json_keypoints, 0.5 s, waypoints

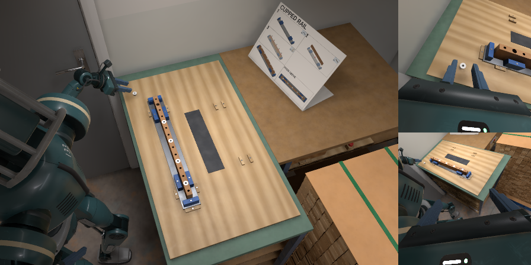R 274 -239 380, 35 71 -61, 89 -45 0, 110. L 159 603 80, 69 36 -63, 45 -89 -1, 34. Base. Camera 510 -458 1248, -2 58 -82, 100 3 0
{"right": {"points": [232.0, -324.6, 452.8, 216.3, -210.5, 379.6, 332.7, -268.5, 379.6]}, "left": {"points": [75.9, 559.8, 155.8, 171.1, 578.5, 80.1, 146.6, 626.6, 80.6]}, "base": [0.0, 0.0, 0.000]}

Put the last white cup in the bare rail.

{"left": {"points": [99.2, 570.6, 111.4, 192.8, 592.4, 35.8, 171.5, 634.4, 36.2]}}
